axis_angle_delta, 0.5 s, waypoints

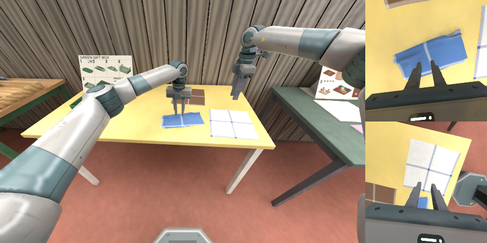R 716 -277 182, 1 1 -100, -100 1 -1, 31. L 722 17 56, -1 0 -100, -11 -99 0, 29. Base. Head 0 41. Camera 141 -1 509, 75 0 -66, 0 -100 0

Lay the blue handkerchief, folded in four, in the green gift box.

right position: 0.0 0.0 0.0; rotation: -0.56 0.53 -0.64 0.6
left position: 0.6 -1.4 -3.3; rotation: 0.01 -0.02 1.00 12.7
base: 0.0 0.0 0.0
head: -0.2 0.0
